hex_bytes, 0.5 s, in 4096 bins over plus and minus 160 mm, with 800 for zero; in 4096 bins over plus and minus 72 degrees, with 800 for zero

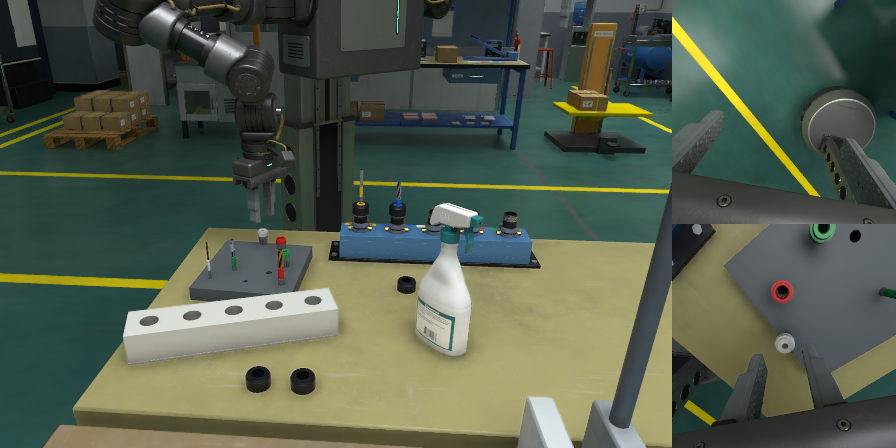R -151 406 1003, 0 100 0, -53 0 -85, 34. L 648 61 1520, 0 100 0, -79 0 -61, 110. Base. Camera 503, 0 39 92, 100 0 0

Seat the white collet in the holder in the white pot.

7EE80884180A7FF79FAFB800800800800800800000800800800
